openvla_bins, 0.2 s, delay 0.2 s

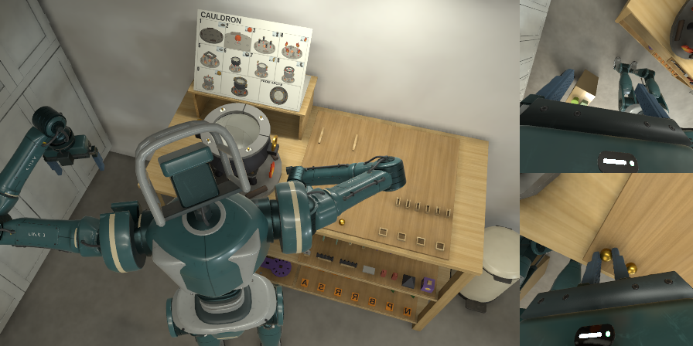R 129 130 1638, 4 55 84, 88 -41 23, 21. L -514 -14 1307, 4 55 84, 99 -11 3, 110. Base. Camera 1469, -4 -55 -84

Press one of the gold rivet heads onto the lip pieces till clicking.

122 109 106 128 125 124 1 128 128 128 128 128 128 255 128 128 128
